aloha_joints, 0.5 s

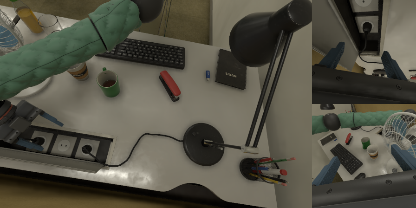R joints -3 49 37 139 -75 75 -15, 505 -390 1162, 53 76 -38, 81 -58 -4, 110. L joints 75 -11 -85 39 -137 101 -61, 972 -143 829, 20 55 -81, -94 34 0, 80. Torso joints 656. Camera 1011 171 1350, -38 3 -92, -15 98 10
[1.307, -0.190, -1.476, 0.678, -2.390, 1.764, -1.072, 0.73, -0.056, 0.863, 0.652, 2.424, -1.310, 1.318, -0.269, 1.00, 0.656]

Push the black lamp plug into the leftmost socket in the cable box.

[1.322, -0.198, -1.472, 0.676, -2.384, 1.778, -1.075, 0.73, -0.056, 0.863, 0.652, 2.424, -1.311, 1.317, -0.268, 1.00, 0.656]
